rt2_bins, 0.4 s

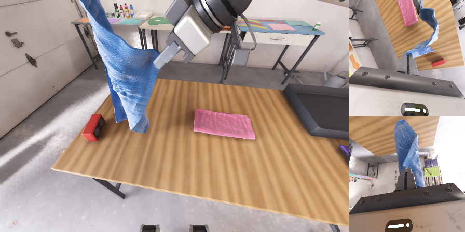R 397 29 390, 29 63 -72, -95 28 -14, 3. L 462 164 530, 27 -42 -86, -59 63 -50, 3. Base. Head 0 48. Camera 119 0 519, 67 0 -74, 0 -100 0

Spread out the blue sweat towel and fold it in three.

0 122 121 143 93 131 126 255 119 141 120 140 137 160 253 128 128 128 128 128
